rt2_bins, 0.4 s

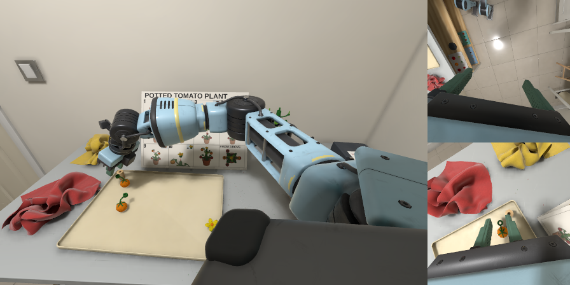R 686 -302 76, 52 8 -85, 16 -99 0, 30. L 412 339 412, 0 0 -100, 0 100 0, 110. Base. Head -60 32. Camera 176 -78 458, 42 -74 -53, -87 -50 0

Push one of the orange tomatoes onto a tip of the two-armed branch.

0 128 128 109 128 128 128 187 128 128 128 128 128 128 0 128 128 128 128 128
